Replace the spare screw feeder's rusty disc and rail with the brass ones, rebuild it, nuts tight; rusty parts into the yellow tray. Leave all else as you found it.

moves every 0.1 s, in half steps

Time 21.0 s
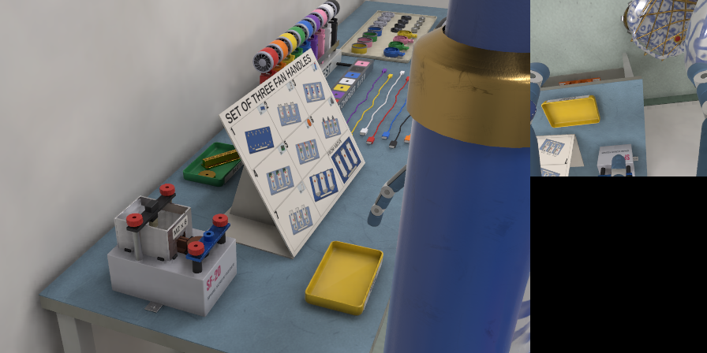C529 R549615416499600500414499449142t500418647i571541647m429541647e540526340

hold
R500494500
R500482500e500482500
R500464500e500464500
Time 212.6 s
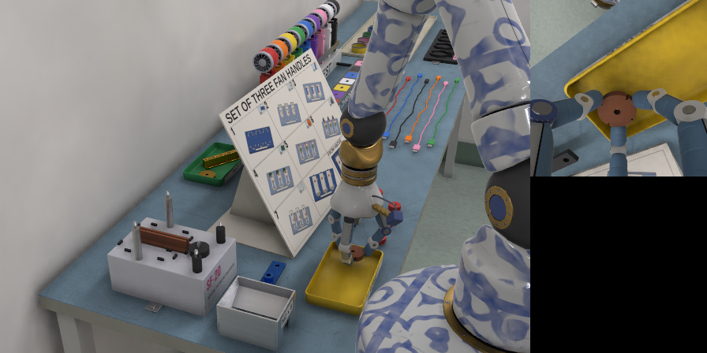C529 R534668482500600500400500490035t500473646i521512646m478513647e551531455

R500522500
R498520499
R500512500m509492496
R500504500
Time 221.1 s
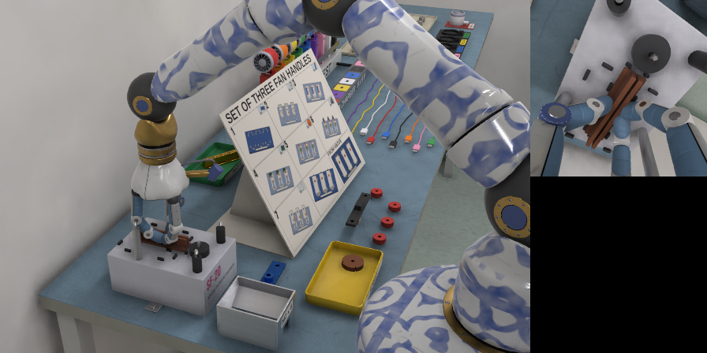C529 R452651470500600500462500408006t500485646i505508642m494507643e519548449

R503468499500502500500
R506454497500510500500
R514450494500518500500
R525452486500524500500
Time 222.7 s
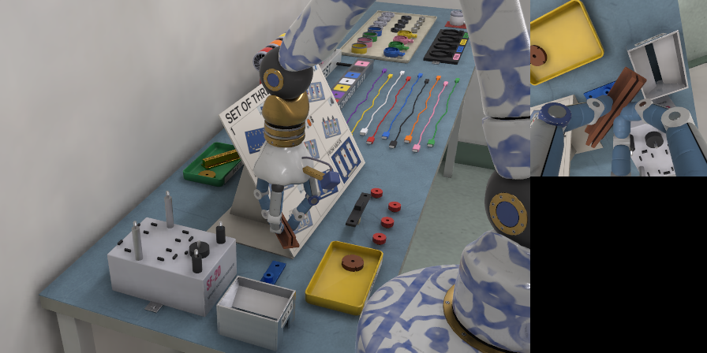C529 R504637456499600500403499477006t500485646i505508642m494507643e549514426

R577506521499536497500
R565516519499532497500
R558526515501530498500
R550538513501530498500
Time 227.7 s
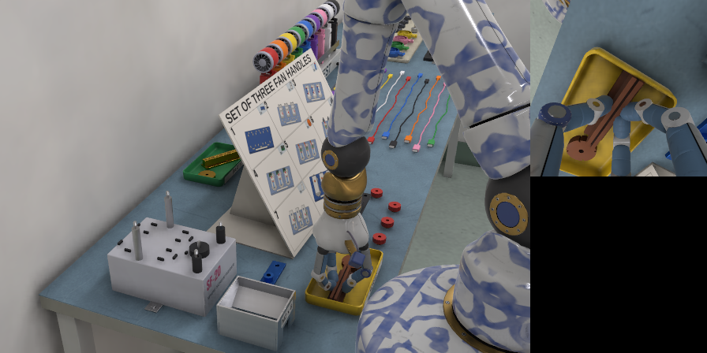C529 R525671462500600500406500535006t500485646i505508642m494507643e537530446

hold
R500500500t500513494i490491493m510491493
R502502501t500502499i498498499m502498499
Rt500499500i501500500m499500500
R502498501t500498500i502501500m498501500
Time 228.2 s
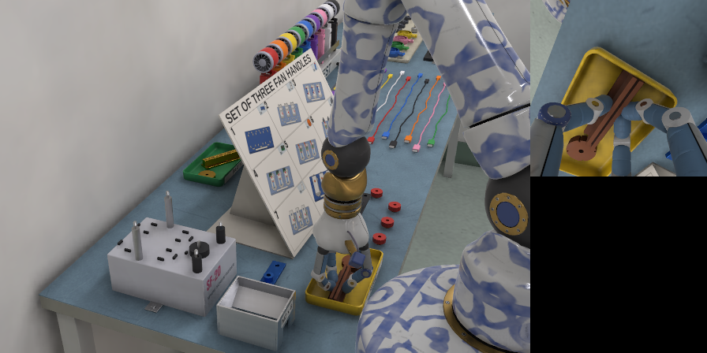C529 R525671462500600500406500535008t500484646i506508643m494508643e538530446

R500486500t500498500i502500500m498500500
R500468500500502500500t500498500i502501500m498500500
R501444498500506500500t500497500i503501500m497501500
R500426500500512500500i505502501m495502501
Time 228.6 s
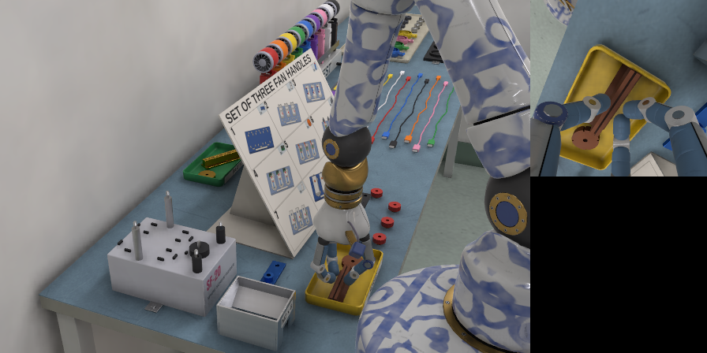C529 R525665462500600501407500537014t500481646i509510643m491509644e541525442

R500408500500516500500t500497500i507501502m493502502
R499392502498518499500i507501503m493501502
R500384500498520499500i506500502m494501502
R499382502500522500500
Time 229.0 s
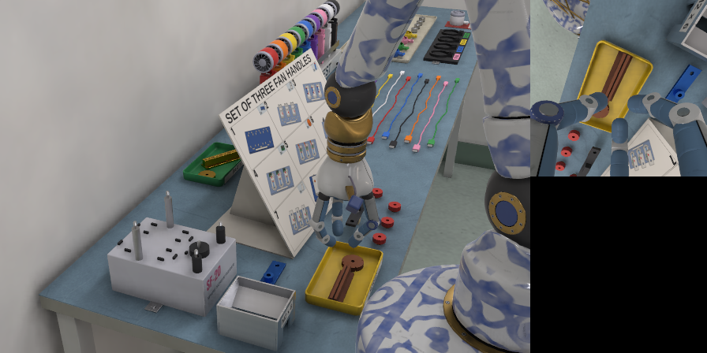C529 R525646462500600500411500546023t500479646i515511645m484511645e552513426

R499384502500522500500i503500501
R499386502498520499500
R496392503498520499500
R492402502498518499500m499500500
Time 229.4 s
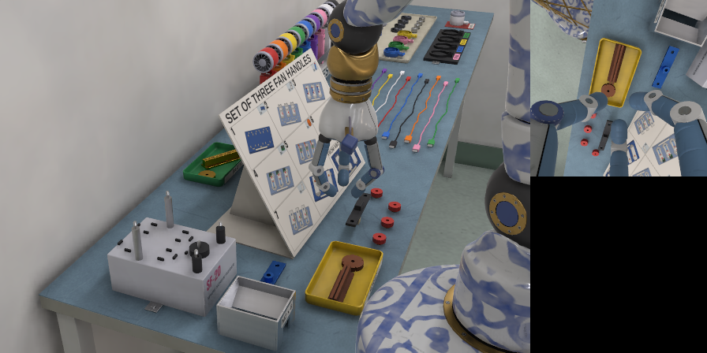C529 R525620462500600501420499560027t500478646i519511646m482511646e562507410

R482416504498516499500
R471426507500514500500
R458440511500514500500
R445450514500514500500
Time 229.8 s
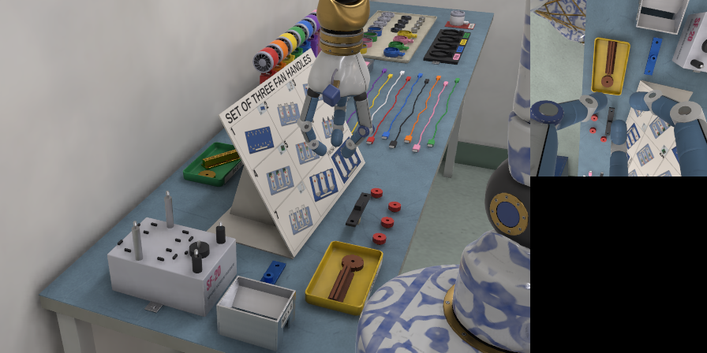C529 R520604463500600501427499569027t500478646i519511646m481511646e565506405

R432464516498514499500
R423476517500514500500
R409488517500516500500
R398496520500518500500
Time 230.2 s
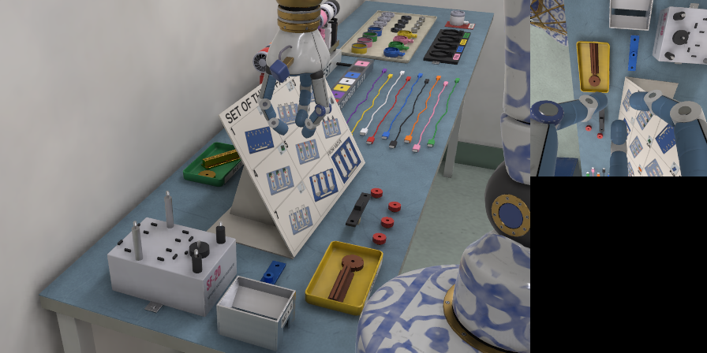C529 R504598466501600500435500576028t500478646i519511646m481511646e557508412

R390500523501520503500
R387502524501520503500
R386502523502520501500
R383502523502520501500
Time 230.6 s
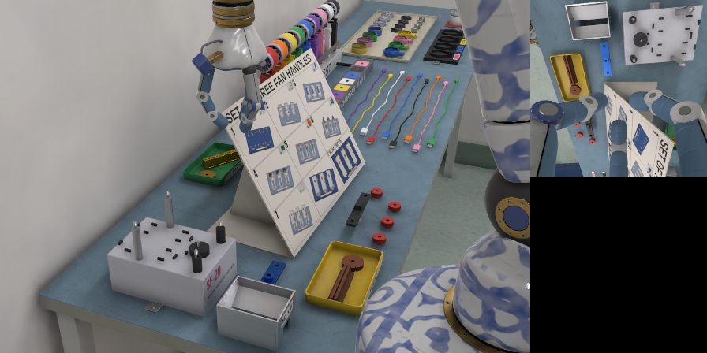C529 R481598470501600500447501585028t500478646i519511646m481511646e543515424

R385502524501520503500
R390502523501520503500
R405502520501518503500
R423502516502514501500
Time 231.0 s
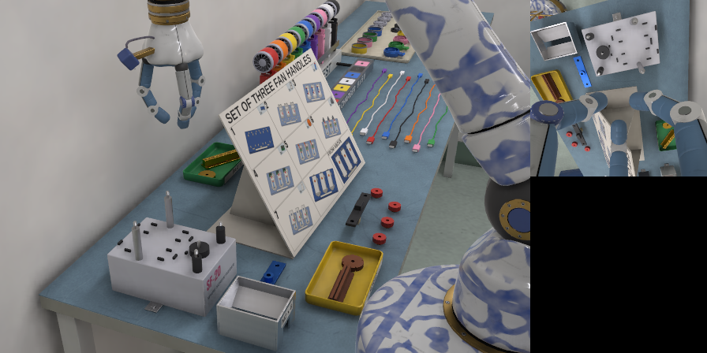C529 R459598475501600499459501591028t500478646i519511646m481511646e526527432

R457500509
R485500503
R500498500501500503500
hold
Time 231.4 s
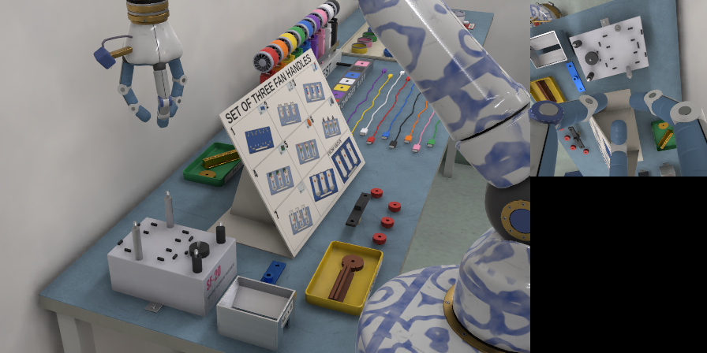C529 R453598476501600500462501592028t500478646i519511646m481511646e521532433

hold
B501496501
B502488503
R501500503 B504478506
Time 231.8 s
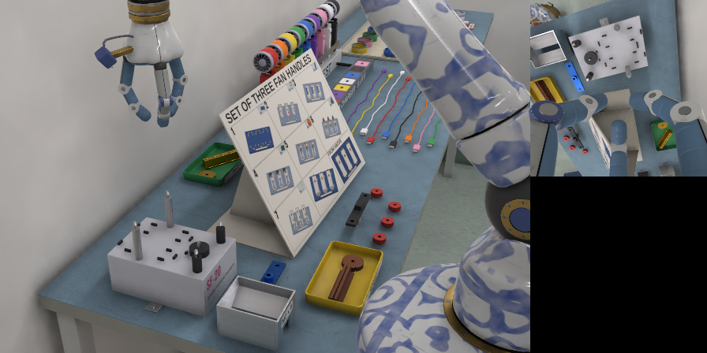C529 R453598477500600500462500592028t500478646i519511646m481511646e522532435

B506469508
B507461511
B509453513
B510446514
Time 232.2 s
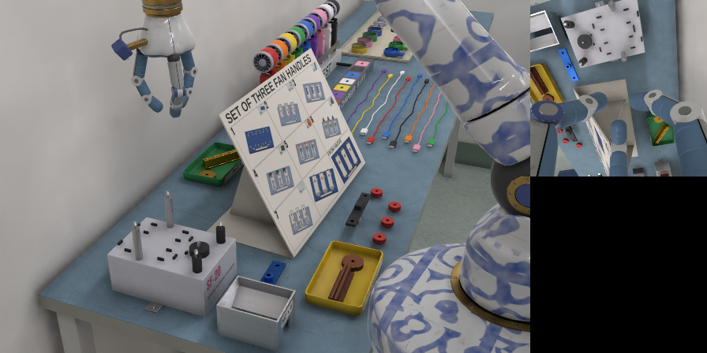C529 R457598487500600500459500591028t500478646i519511646m481511646e527532447

B511441515
B512437517
B513433518
B514430519
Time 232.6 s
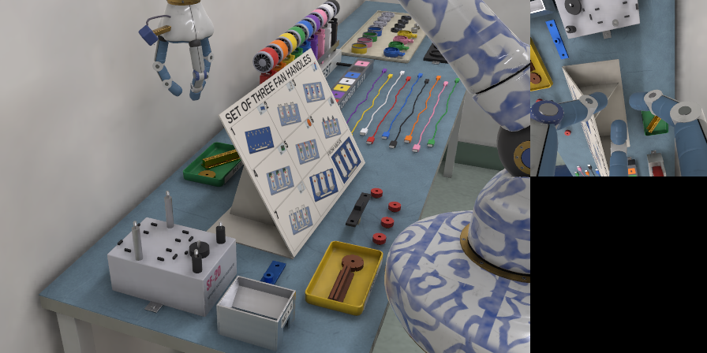C529 R463598506500600500455500589028t500478646i519511646m481511646e535532469

B514429519
B514430519
B513432518
B513434518
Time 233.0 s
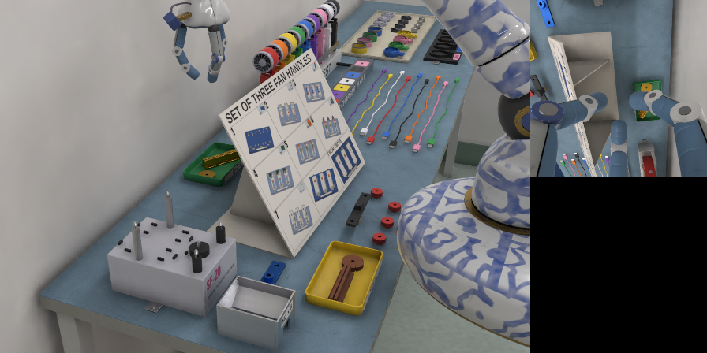C529 R469598527500600500450500586028t500478646i519511646m481511646e542532494

B512438517
B511442516
B510449514
B509456512
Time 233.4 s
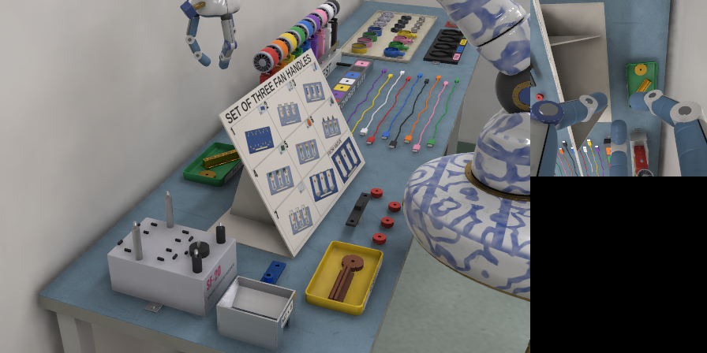C529 R472598544500600500446500584028t500478646i519511646m481511646e547532514

B507464509
B505471507
B503480505
B502490503
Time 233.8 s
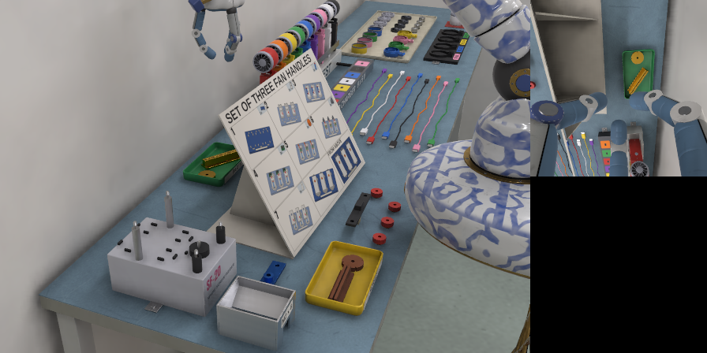C529 R474598553500600500444500583028t500478646i519511646m481511646e550532525

hold
hold
hold
hold
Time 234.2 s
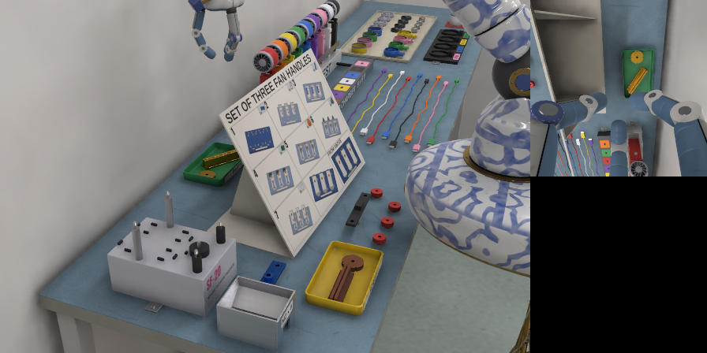C529 R474598553500600500444500583028t500478646i519511646m481511646e550532526

hold
hold
R496500525
R492502553
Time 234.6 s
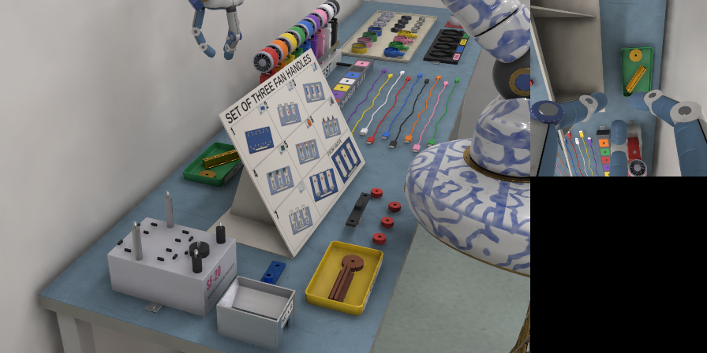C529 R473598556500600500444500583028t500478646i519511646m481511646e549532526

R489508567
R489514562
R490520556
R490526552
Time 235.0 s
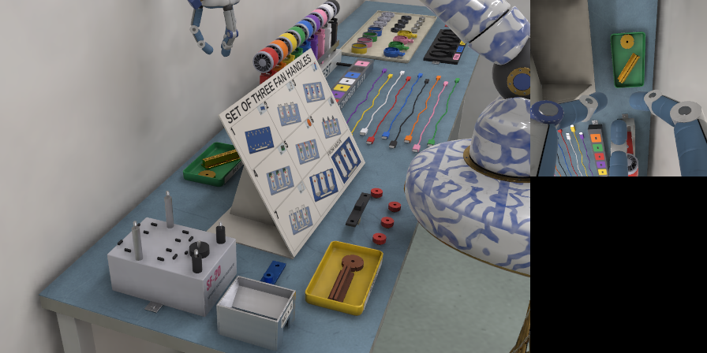C529 R471601569500600500444500583028t500478646i519511646m481511646e544542533

R492534544
R494540536
R496546529
R497552523
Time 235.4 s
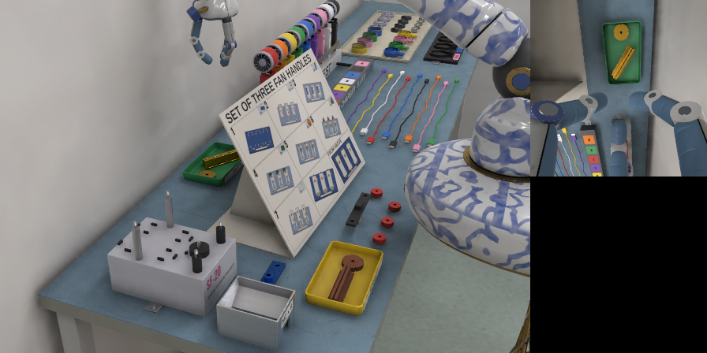C529 R470610576500600500444500583028t500478646i519511646m481511646e541549538

R498560517
R499568511500498500500
R500582504
R500598500
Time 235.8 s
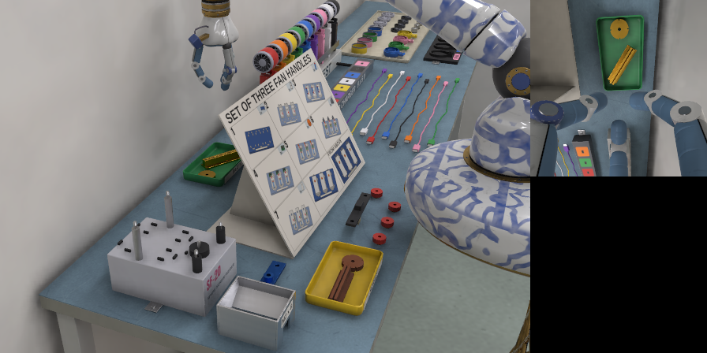C529 R469626578501600499443501582028t500478646i519511646m481511646e540553540

R500604500
R500608500
R500608500
R501604498502498501500
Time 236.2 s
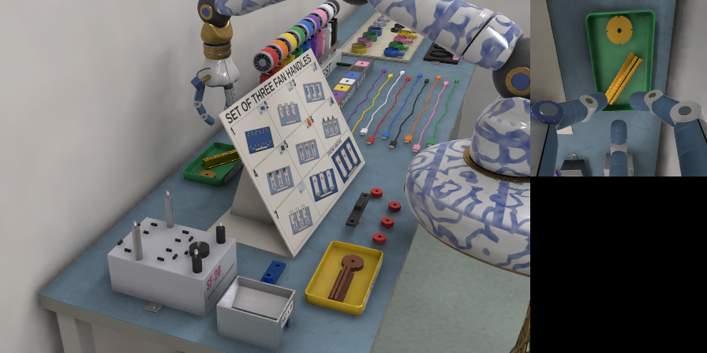C529 R469649578501600499443501582028t500478646i519511646m481511646e537561542

R501588498
R501568498
R502538501
hold
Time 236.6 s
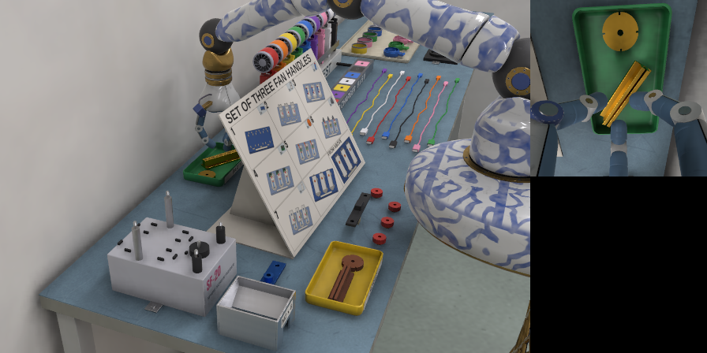C529 R469661578500600500443500582028t500478646i519511646m481511646e535567543

R500500500
hold
R500500500
hold
R501500507
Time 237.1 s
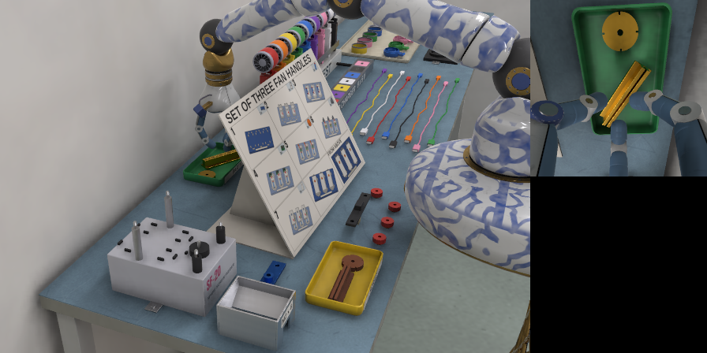C529 R469661578500600500443500582028t500478646i519511646m481511646e535567543

R502504517
R504510522500502500500
R505518521
R504524514
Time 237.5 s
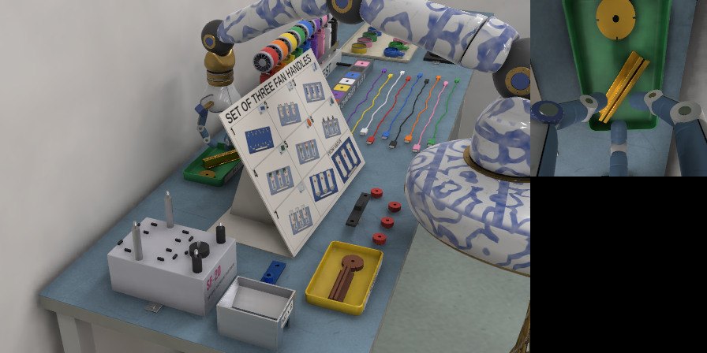C529 R470663582500600500443500582028t500478646i519511646m481511646e535571545

R500528509
R500528504500502500500
R500528500
R500520500
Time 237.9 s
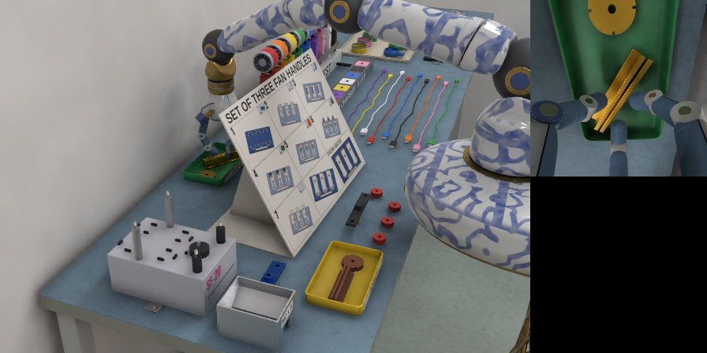C529 R470669583500600500444500583028t500478646i519511646m481511646e535576545

R500510500
hold
hold
hold
R501500498t500504500i496498500m503498500
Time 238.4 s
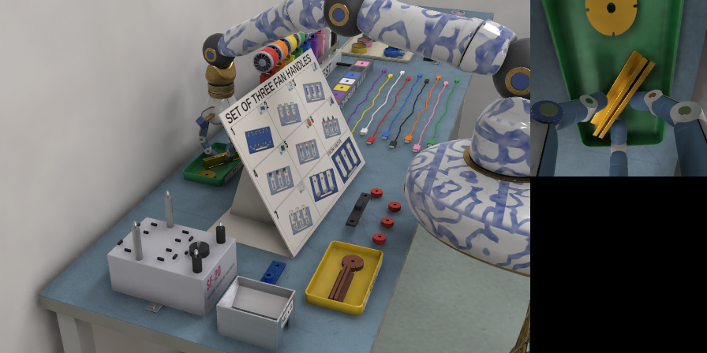C529 R470670583500600500444500583028t500478646i519511646m481511646e534577545

R504500497
Rt500504500i496498500m503498500
Rt500504500i501500500m504498500
Rt500504500i501500499m504497500
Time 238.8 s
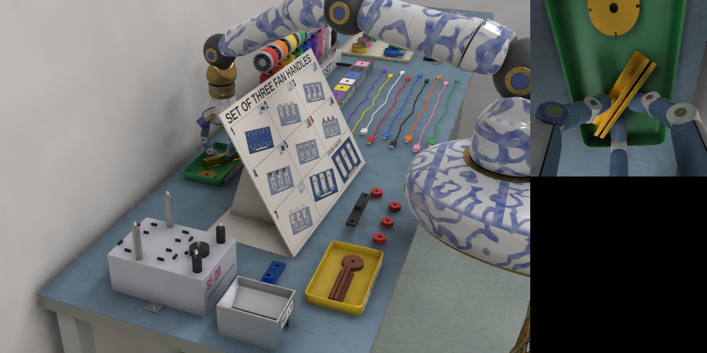C529 R470670583500600500444500583021t500483646i516510647m484510647e535576545

Ri501500500m504497500
Rt500506497i489493495m508494495
Rt500513492i479487488m517489488
Rt500520488i473484482m523485482
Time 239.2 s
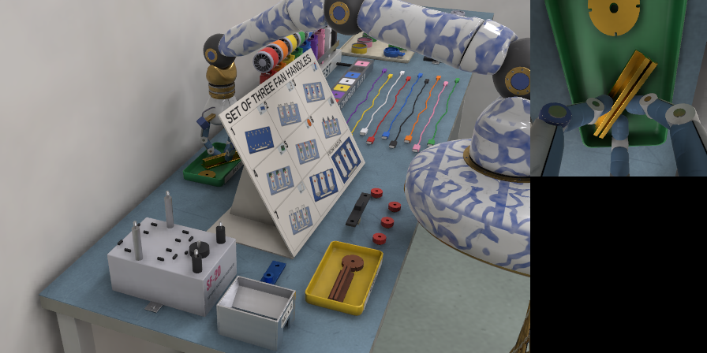C529 R470670583500600500444500583011t500485646i510508644m490508644e535576545

Rt500520488i482486487m517486487
Rt500522488i488486491m513487491
Rt500522487i489486491m516487488
R500494500t500521488i490486492
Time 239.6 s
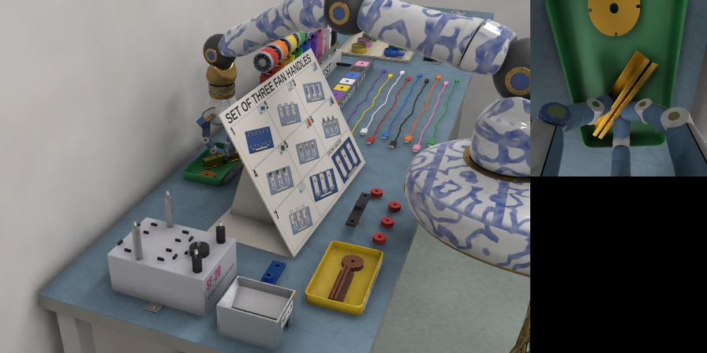C529 R470670583500600500444500583006t500485646i505507643m494507643e535576545

R500478500500502500500i490485491
R500458500500504500500
R500430500500510500500i490484490m514486487
R500406500500514500500
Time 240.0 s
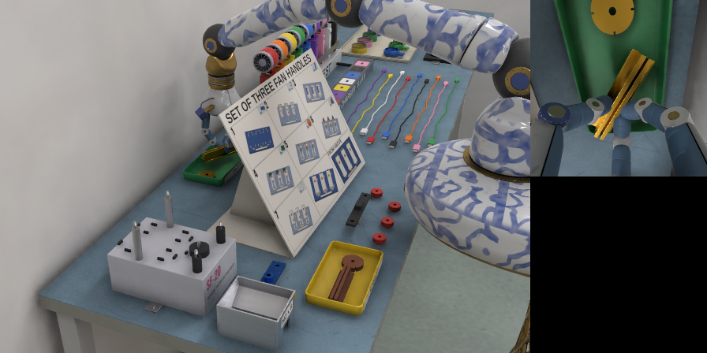C529 R470662583500600500447500585006t500485646i506507643m495507642e535571545

R498390499500518500500
R497390496500518500500t500520488i491484491m513485487
R495398488500518500500
R491410479500516500500i492483491m513484487
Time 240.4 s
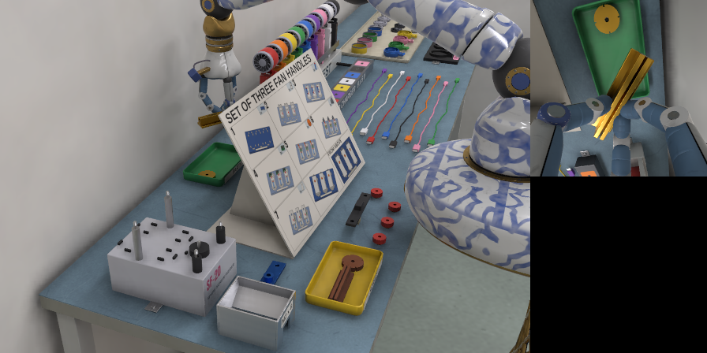C529 R470641582500600500458500591006t500484646i506506643m495507642e538559542

R486424467500514500500
R480438457500512500500t499521488i493484492
R475454441500514500500
R470466429500514500500
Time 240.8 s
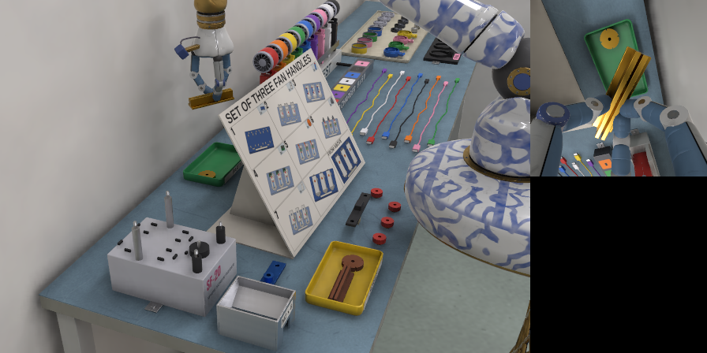C529 R466627573500600501468499595006t500484646i507505643m496506642e537554536

R463480417498516499500i494485493m511484488
R459488408500518500500
R456496401499518502500
R457498395499518502500
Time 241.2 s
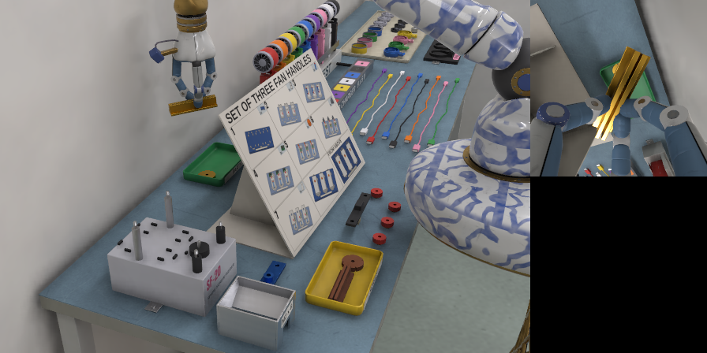C529 R458625554500600500479500598006t500484646i507505644m496506642e533553527

R459498394500518500500i495485494m510483488
R465498392500518500500t499522487i496485494
R473498390499520502500
R481498388499520502500
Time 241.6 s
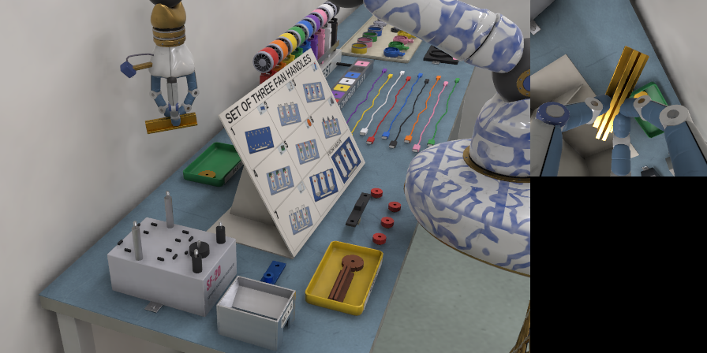C529 R450625532500600500493500600006t500483646i508505644m496506642e529555515

R488498387499518502500
R495498386500518500500t499523487i496486494m509482488
R504496386500520500500
R509498387499520502500
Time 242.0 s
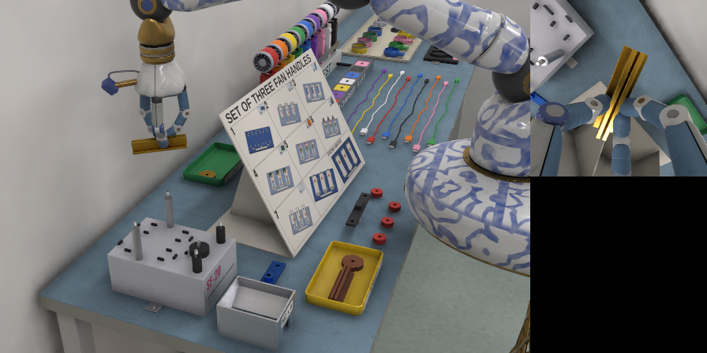C529 R449625508500600501507499600006t500483646i508504644m496506642e529552503

R511498390499518502500
R512502393498516499500i496487495m508481488e509490455
R509510403498516499500e506500460
R509522416500516500500e502506462
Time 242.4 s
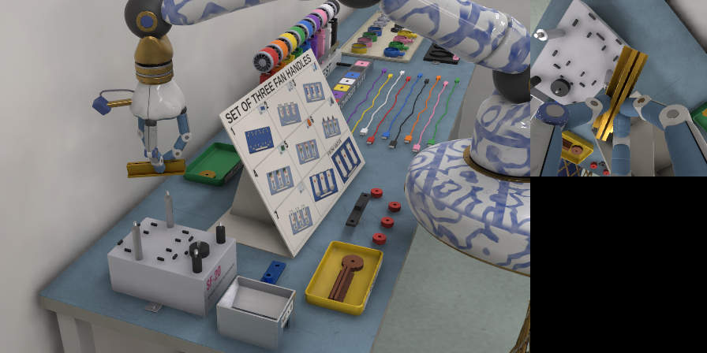C529 R451626486500600500520500598006t500483646i508504644m496506642e531550493

R508536430499514502500
R506548442499512502500
R505562457498512499500
R504572471500514500500
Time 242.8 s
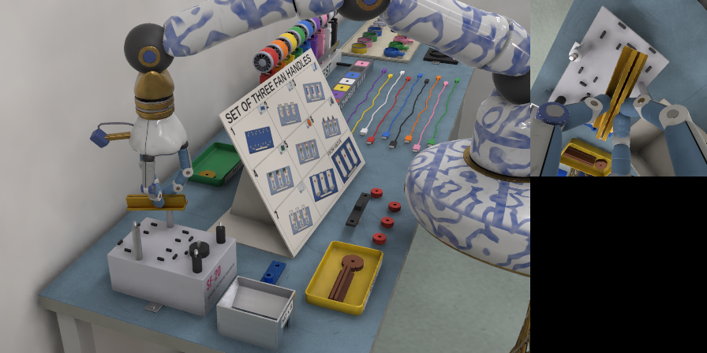C529 R453636473500600500529500596006t500483646i508504644m496506642e530554486

R502572483499512502500
R503564495499510502500
R503538499
R500512500
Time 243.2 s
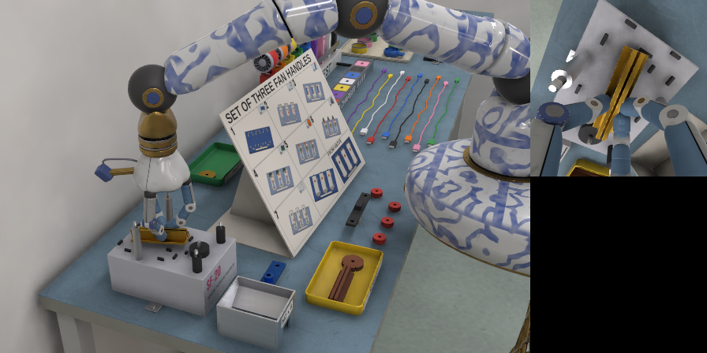C529 R453649471500600500536500593006t500483646i508504644m496506642e528559484

hold
Rt499524486
R502498501500504500500
R506496501500520500500
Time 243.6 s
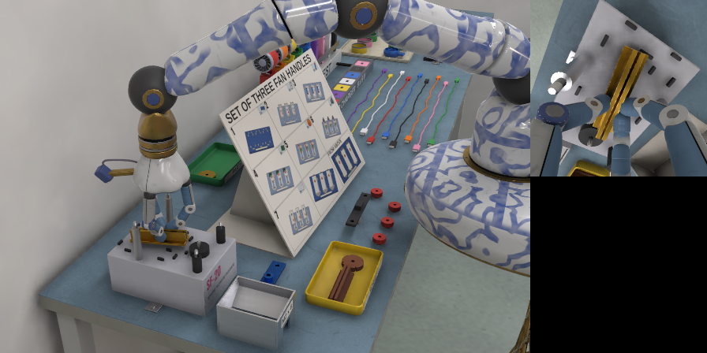C529 R453649471500600500537500593006t500483646i508504644m496506642e528559484

R511494501500532500500
R509494500500524500500
hold
R500502500500502500500
